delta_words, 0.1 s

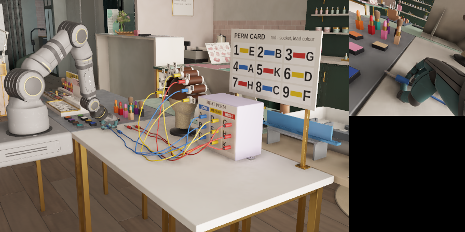R -306 487 1662, -21 88 42, 87 -3 49, 4, tips 15 26 90, 15 50 92, 6 36 62. Base. Camera 486, 0 25 97, 100 0 0

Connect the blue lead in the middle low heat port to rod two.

R right 1 up 13 cw 1 close 4t501513492i503486490m500500497 B500500500
